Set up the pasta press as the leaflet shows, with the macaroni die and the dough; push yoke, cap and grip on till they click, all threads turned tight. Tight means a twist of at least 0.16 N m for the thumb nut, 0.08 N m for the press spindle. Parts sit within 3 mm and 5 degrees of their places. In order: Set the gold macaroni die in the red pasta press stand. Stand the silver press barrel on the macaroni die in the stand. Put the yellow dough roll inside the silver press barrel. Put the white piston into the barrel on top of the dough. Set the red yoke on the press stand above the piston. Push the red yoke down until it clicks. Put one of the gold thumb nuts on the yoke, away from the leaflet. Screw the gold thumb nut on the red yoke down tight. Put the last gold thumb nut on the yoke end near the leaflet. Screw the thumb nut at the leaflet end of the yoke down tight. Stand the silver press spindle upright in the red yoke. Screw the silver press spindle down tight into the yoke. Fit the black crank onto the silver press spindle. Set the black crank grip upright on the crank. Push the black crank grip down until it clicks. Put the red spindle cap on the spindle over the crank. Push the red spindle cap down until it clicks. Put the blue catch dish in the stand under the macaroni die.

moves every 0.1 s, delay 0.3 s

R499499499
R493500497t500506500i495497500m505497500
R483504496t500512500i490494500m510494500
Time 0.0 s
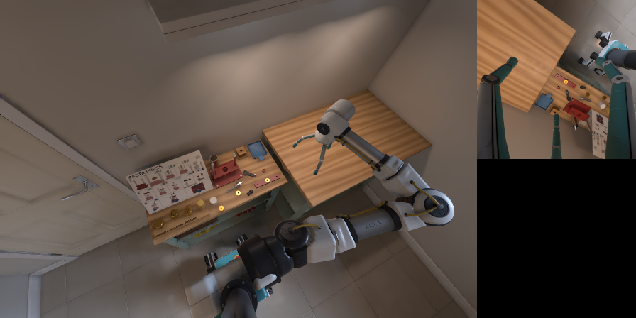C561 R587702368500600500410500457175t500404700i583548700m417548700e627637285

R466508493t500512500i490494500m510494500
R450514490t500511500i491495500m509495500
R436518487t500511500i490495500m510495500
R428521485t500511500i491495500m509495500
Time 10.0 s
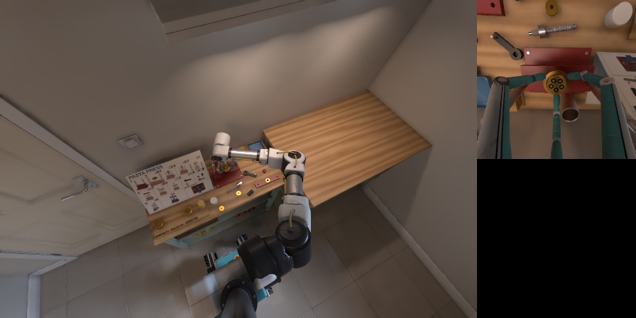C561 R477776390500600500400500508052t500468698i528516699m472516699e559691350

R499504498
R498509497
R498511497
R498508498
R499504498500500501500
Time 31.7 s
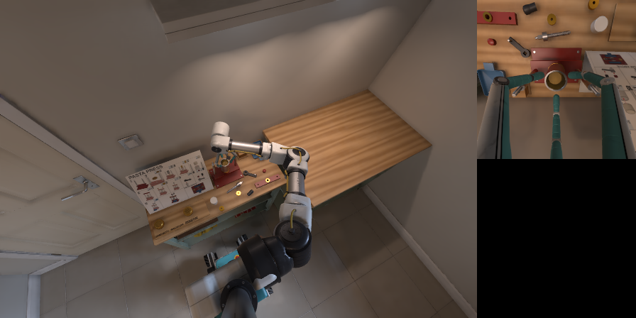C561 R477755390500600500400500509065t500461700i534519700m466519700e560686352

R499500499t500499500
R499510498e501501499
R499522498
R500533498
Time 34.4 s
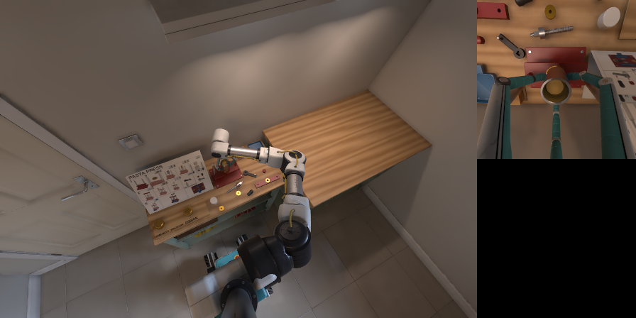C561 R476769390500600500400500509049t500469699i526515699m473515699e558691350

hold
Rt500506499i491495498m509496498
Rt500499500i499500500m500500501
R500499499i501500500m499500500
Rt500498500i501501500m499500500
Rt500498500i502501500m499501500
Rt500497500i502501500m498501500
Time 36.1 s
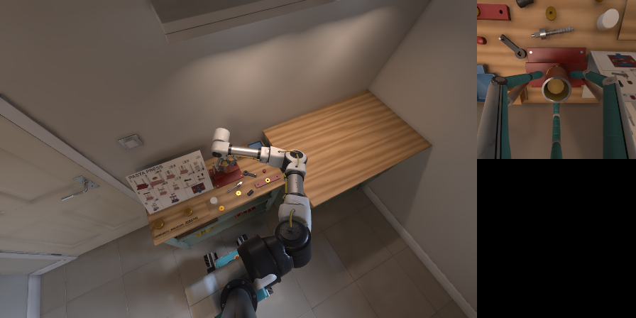C561 R477765390500600500400500509066t500460700i533519699m466519699e560689350

R499481449t500502500i499499500m502499500e515496497
R499507439t500504500i496498500m504498500
R497528435t500500501i502501501m499501501
R493540436
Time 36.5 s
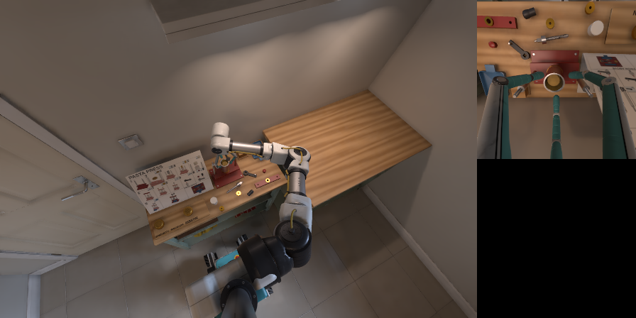C561 R476751382500600501400500509057t500464699i529517699m470517699e563685351

R487547438t500499500m498501500
R480550442
R473552447
R467552453
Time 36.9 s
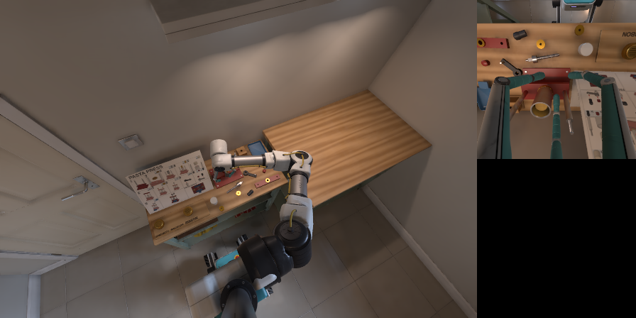C561 R474762363500600501400500509058t500465700i531518700m469518700e564692348

R467548461
R470541468
R477530477
R486519485
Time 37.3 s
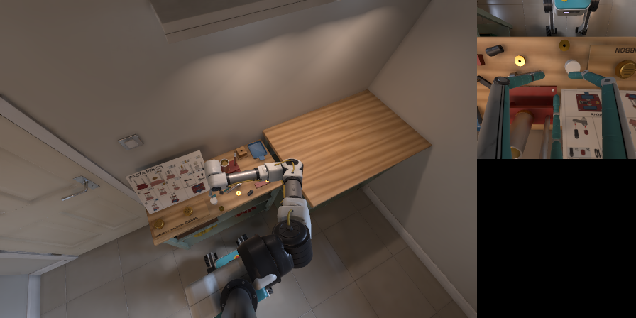C561 R465779347500600500400500509059t500465700i531518700m469518699e556704344

R492509492
hold
hold
hold
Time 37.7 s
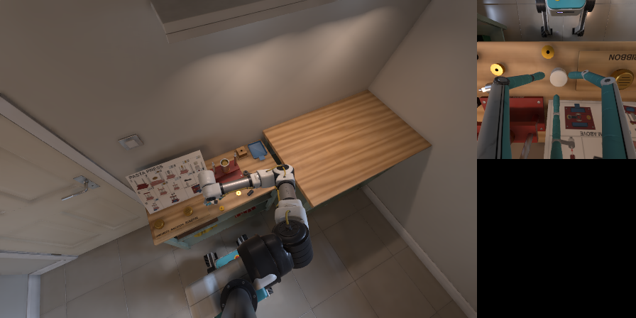C561 R459787342500600500400500509059t500465700i531518700m469518699e550709342

R500499499
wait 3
R500505499
R500511499e500501500
R500517498
R499518499t500503500i497499500m502499500
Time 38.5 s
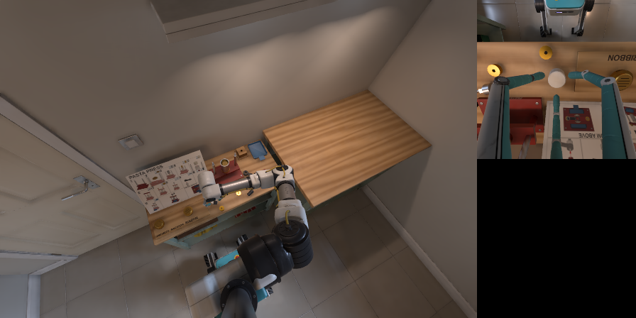C561 R459788341500600500400500509059t500465700i531518700m469518699e550710342

R499514499t500509500i493496500m507496500
Rt500513500i490494500m510494500
R500503499t500506500i490494500m510494500
Rt500505500i495497500m504498500
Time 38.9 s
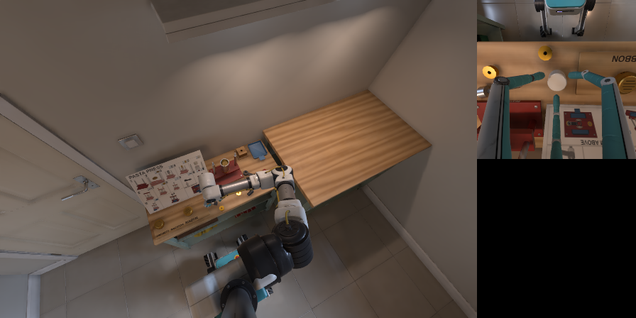C561 R459793341500600500400500509056t500466700i530517700m470517699e550711341

Rt500508497i491495497m509495497
Rt500516495i481489493m518490493
Rt500522492i473484489m527485489
Rt500521493m526485490
hold
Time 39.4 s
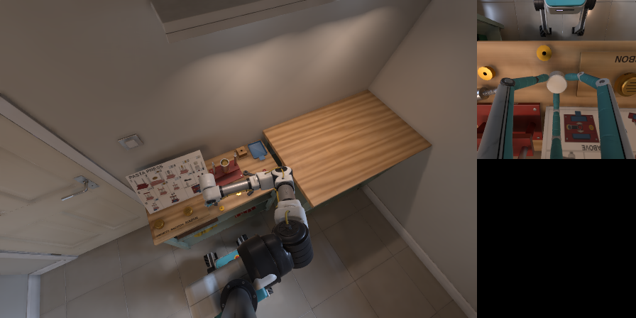C561 R459794342500600500400500509040t500475699i523514700m476514700e550711341

hold
R499500499
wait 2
R500491499
R501479500
R506463505
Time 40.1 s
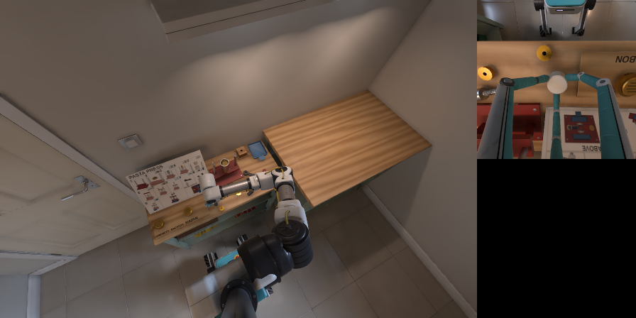C561 R459794342500600500400500509038t500477699i523514699m477513699e550711341

R513449511
R519440517
R523435520
R525433522
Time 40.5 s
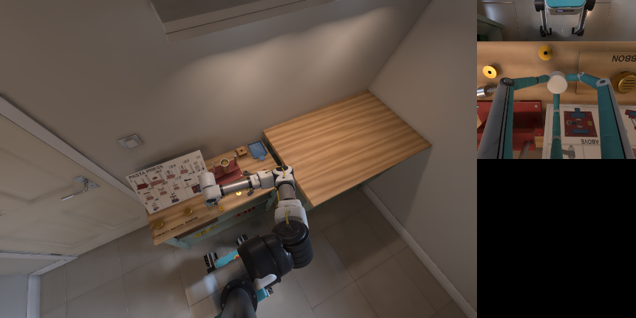C561 R460787342500600500400500509038t500477699i523514699m477513699e552707343

R525432525e525461514
R524435531
R523442539
R519455550500499499500t500519495m527486491
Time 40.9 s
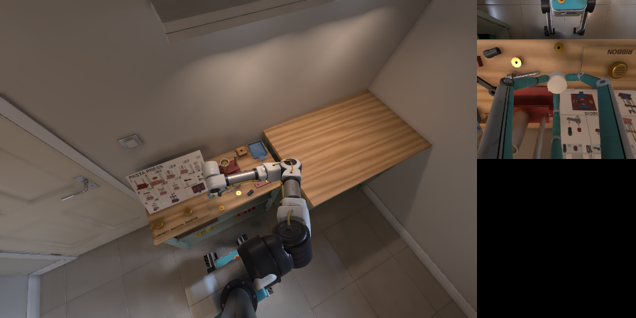C561 R467767349499600500400499509038t500477699i523514699m477513699e560697347

R514470560
R508485566
R505496568
R502501560
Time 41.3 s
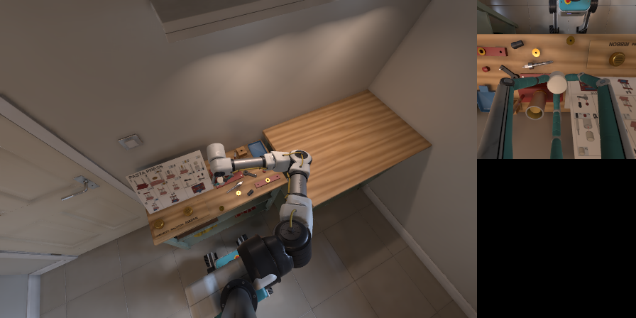C561 R475750363500600500400500508038t500477699i523514699m477514699e565686351

R501503548
R500501531
R500500517
R500500507
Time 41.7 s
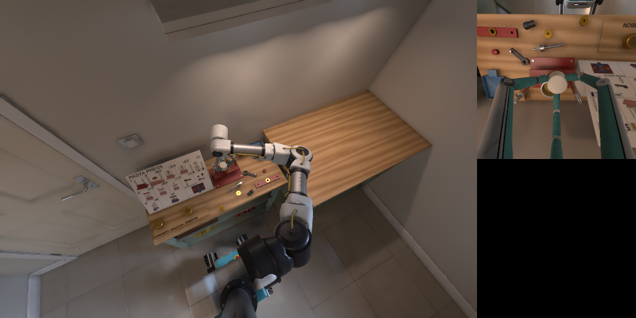C561 R476748383500600499400500508038t500477699i523514699m477514699e561684352

hold
hold
hold
hold
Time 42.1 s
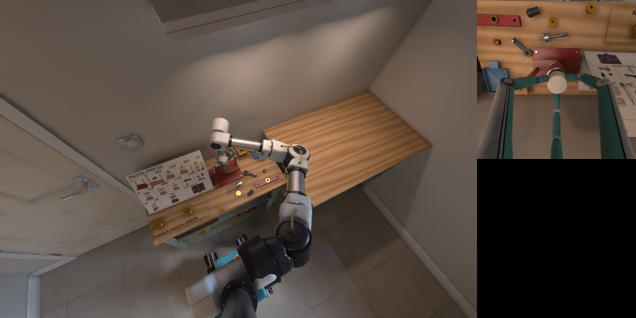C561 R477749390500600500400500508038t500477699i523514699m477514699e560684352

R500504498
R500510498
R500515498
R500517498
R500514499
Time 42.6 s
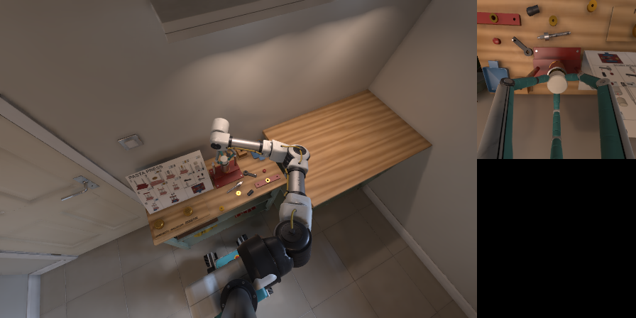C561 R477750390500600500400500508038t500477699i523514699m477514699e560684352

R500509499
R500504499
Ri472485489m526485490
hold
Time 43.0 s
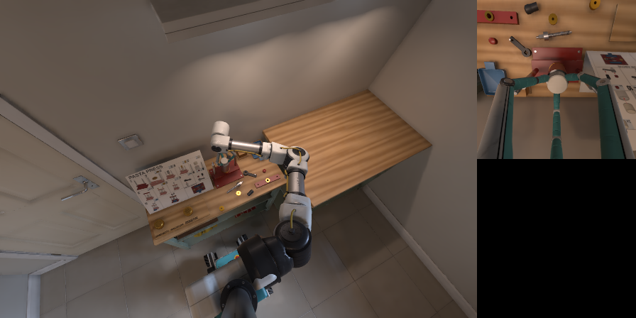C561 R477755390500600500400500508038t500477699i523513699m478514699e560686352

hold
Rt500514496i479488492m520489493
Rt500505499i493496498m507496498
Rt500499500i501500500m500501500
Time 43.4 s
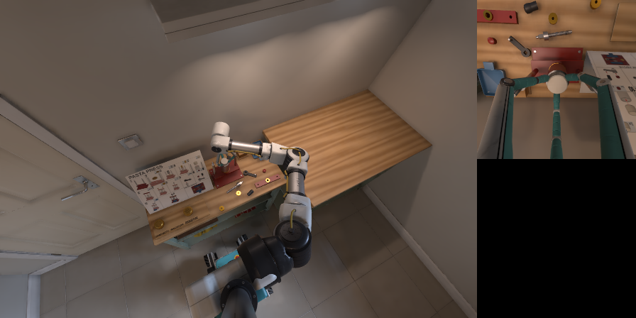C561 R477756390500600500400500508039t500476699i523514699m477514699e560687351

Rt500499500i501500500m499501500
Rt500498500i501501500m498501500
Rt500498500i501501500
Rt500494500i504503500m495502500
Rt500493500i505503500
Rt500494500i503502500
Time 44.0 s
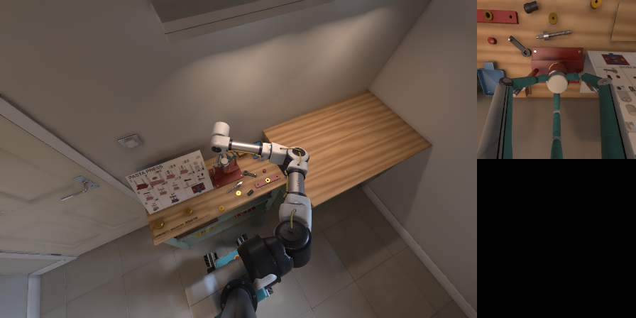C561 R477756390500600500400500508045t500474699i526515700m475515699e560687351

Ri501500500
R499497498500501500500
R499488498500503500500
R501477497500506500500t500497500i502501500m497501500e505489502
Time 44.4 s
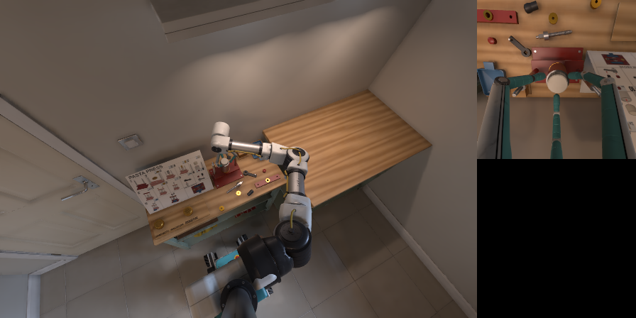C561 R477756390500600500400500508056t500466699i530518700m471517699e560686351

R508465492500512500500t500496500i503502500m496502500
R518459484500518500500i503502500
R532473472500523500500
R546494463500525500500
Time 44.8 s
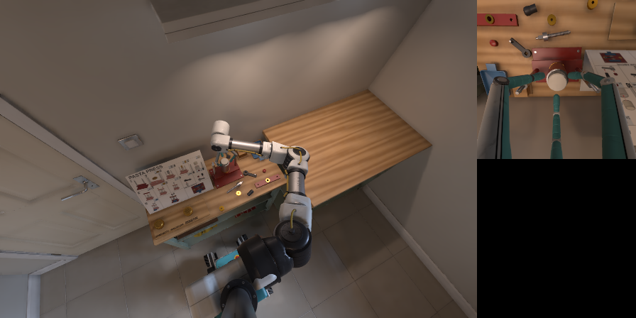C561 R478749389500600500401500517062t500463699i532519700m468518699e562684352

R556516458500525500500
R560528461500525500500
R561537469499525500500
R562542479499525500500
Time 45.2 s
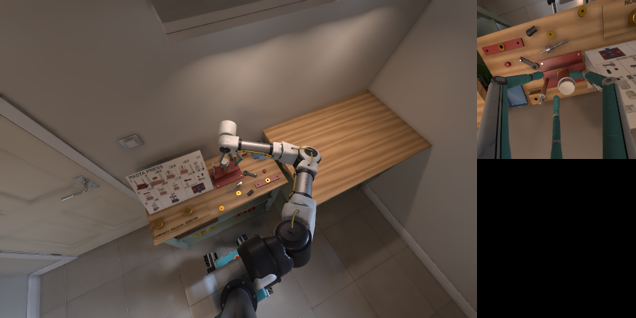C561 R490746380500600501408500540063t500462699i533519700m467519699e576683347

R561546490499524500500
R561549500500524500500
R560550506500523500500
R560551510500523500500
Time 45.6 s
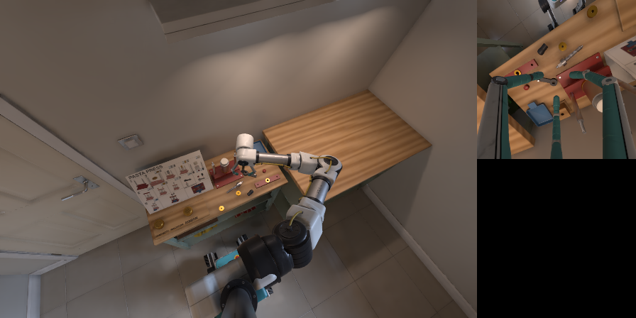C561 R510760372500600500423500563063t500462699i533519700m467519699e594682336

R560551511500523499500
R558549511500522499500
R550542509501519499500e514493487
R540533507501515500500
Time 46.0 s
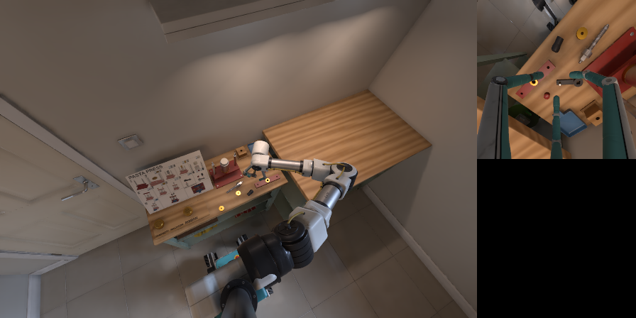C561 R529777375500600499442500581063t500462699i533519700m467519699e604680327

R527522505501510500500
R515513502501506500500
R507506500
hold
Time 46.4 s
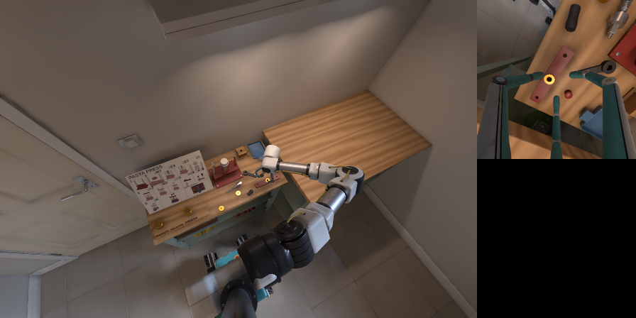C561 R543789378500600500458500591063t500462699i533519700m467519699e607679324

hold
hold
hold
R499505498500501500500
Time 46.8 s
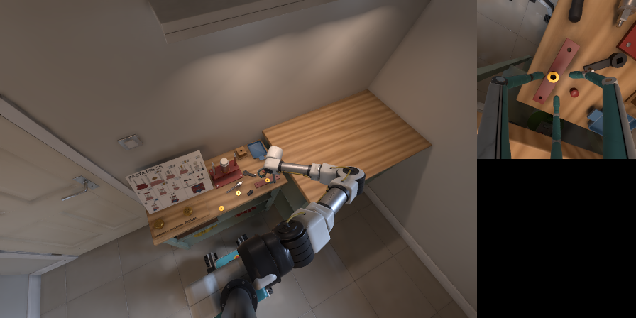C561 R545791378500600500460500592063t500462699i533519700m467519699e607679323

R499512497
R499519497
R499521497t500502500i498498500m502499500
R499516498t500508500i493496500m507496500
R499510498500500500500t500511500i490494500m510494500
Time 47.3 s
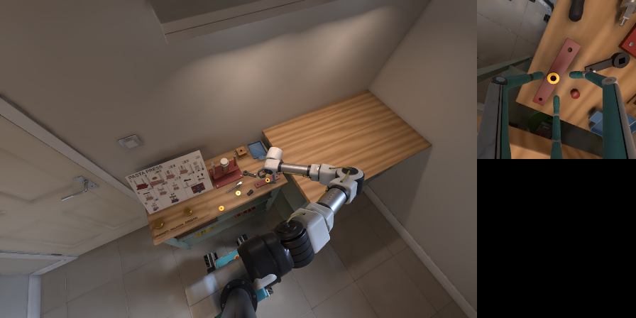C561 R545794378500600500461500592063t500462699i533519700m467519699e607680323

Rt500511500i489494500m510494500
Rt500500501i499499500m501500500
Rt500503499i497497499m503497499
Rt500506498i496496498m504496498
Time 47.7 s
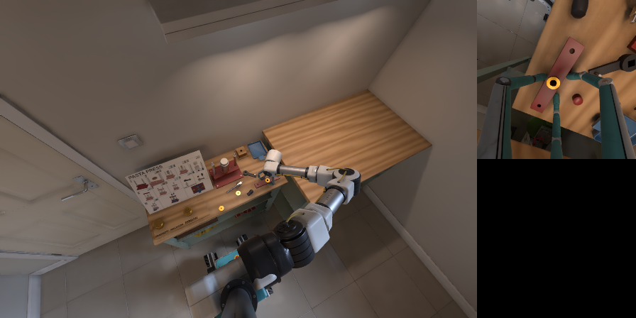C561 R545799378500600500461500592045t500471700i524514700m476515699e606683324

Rt500510498i493494498m507494498
hold
R499493499t500508498
R499483499i497494499m503494499
R493467498
R484451496
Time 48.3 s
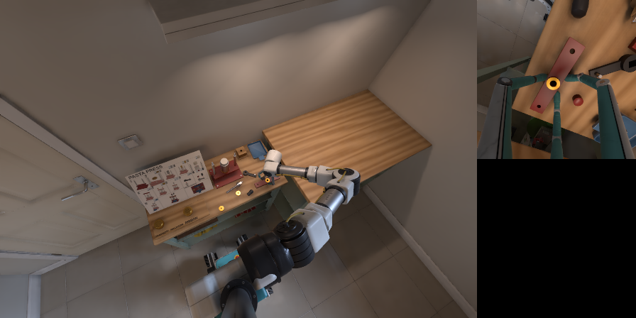C561 R545799377500600500461500592040t500471699i521514699m479514699e606683324

R471440493
R461436490
R455434490i499493498m501494499
R452434489499499500500
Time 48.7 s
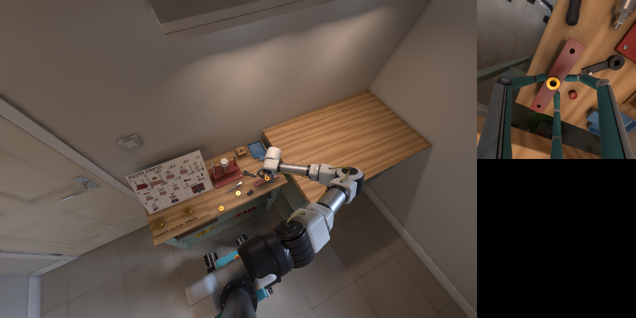C561 R540786377500600500461500592040t500471699i521513699m479513699e607678323

R451434489
R450434489e479498522
R450435490500499500500
R449436491
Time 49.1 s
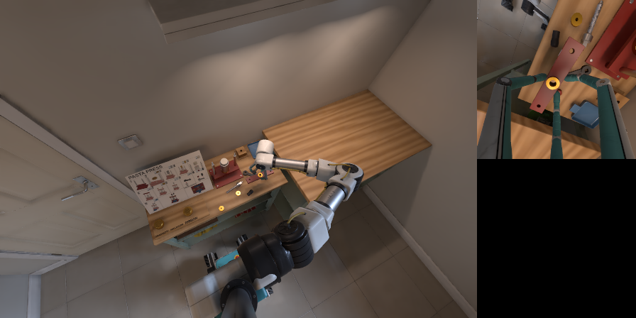C561 R526766374500600500461500592040t500470699i521513698m479513699e603678328

R445441498500498500500
R441449509t500509498i499494499m501494499
R438463523
R437478535
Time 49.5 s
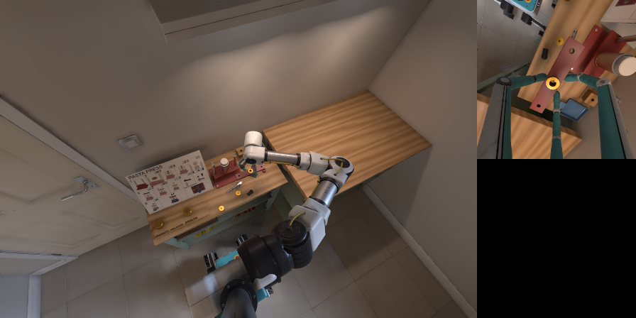C561 R509746372500600500460500592040t500470699i521512698m479513699e594678337

R438490544500499499500
R440498549e433503526
R446502547500499500500
R455502540
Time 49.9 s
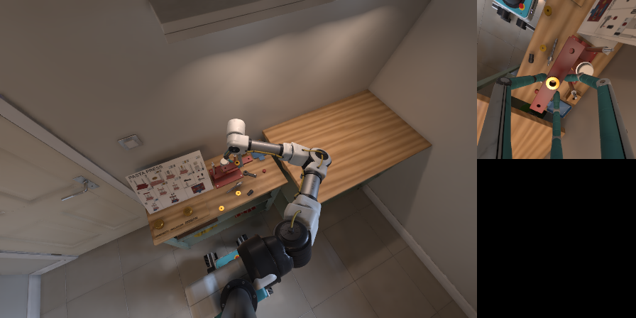C561 R490737382500600500459500591040t500470699i521512698m479513699e573681348

R467501529
R480500517
R490499509
hold
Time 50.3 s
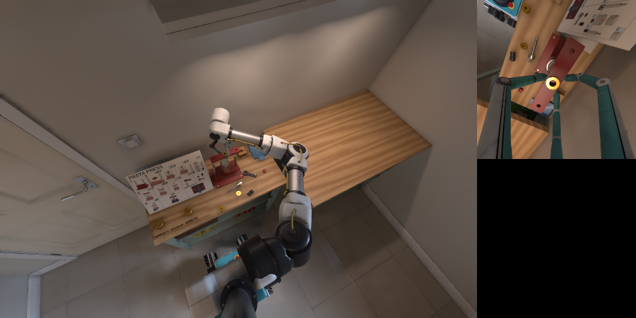C561 R475738396500600498458502591040t500470699i521512698m479513699e555681354

R499498500
R499498498501500500500
hold
R500498498
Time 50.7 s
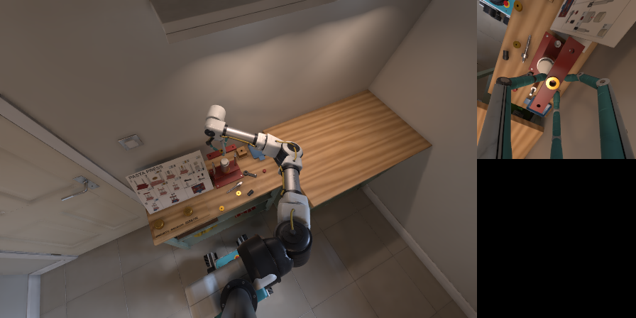C561 R473739399500600499458501591040t500470699i521512698m479513699e552681355

hold
hold
R500497498
hold
hold
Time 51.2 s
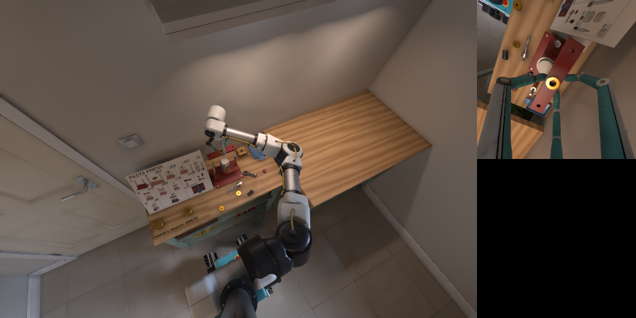C561 R473739399500600500458500591040t500470699i521512698m479513699e552681355

R503497491500500499500
R507498484
R509499479500500498500
R509501479
R505502485
R502503491
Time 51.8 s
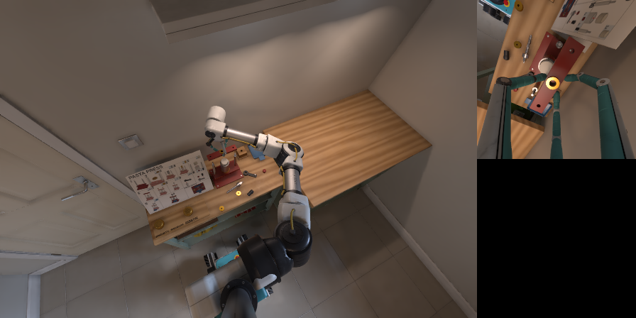C561 R474739396501600500458500591040t500470699i521512698m479513699e555682354

hold
hold
hold
hold
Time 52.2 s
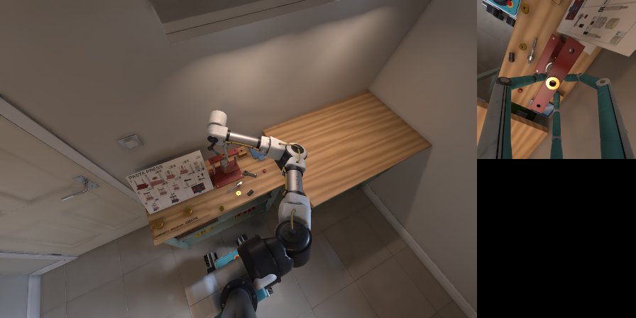C561 R476740392502600500458501591040t500470699i521512698m479513699e557683353

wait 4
R499500499500501500500
R499503499
R499506499
R499509499
R500513499
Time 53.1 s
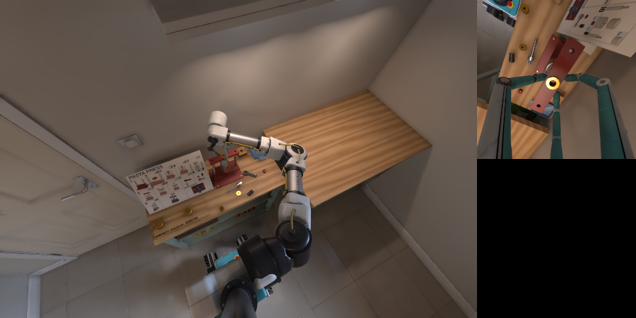C561 R476741392502600500459501591040t500470699i521512698m479513699e556683353

R500516499
R500514498
R499510498
hold
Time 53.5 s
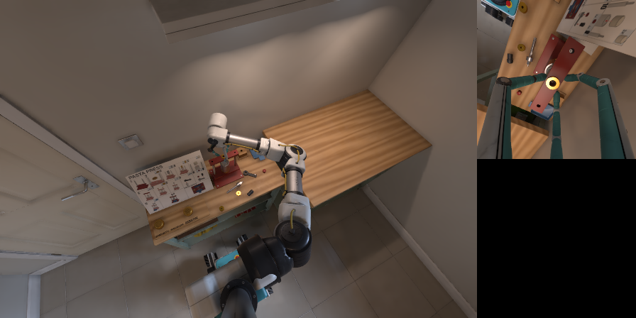C561 R476745392502600500459501591040t500470699i521512698m479513699e557685353

hold
hold
hold
R500499498t500507499i499496500m501495500
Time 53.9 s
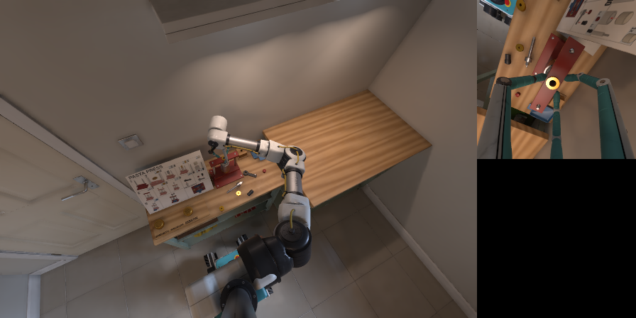C561 R476748392502600500459501591040t500470699i521512698m479513699e556686352

Rt500503500i500499500m500499500
R500498498t500499500i501500500m499500500
Rt500499500i501500500m499501500
Rt500498500i502501500m498501500
Rt500498500i503501500m497501500
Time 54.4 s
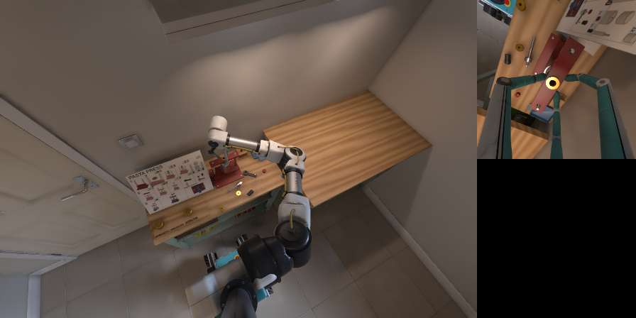C561 R476748392502600500459501591042t500469700i521513699m478513699e557686352

Rt500495500i507503500m494503500
Rt500497500i507503500m494503500
Rt500499500m495502500
hold
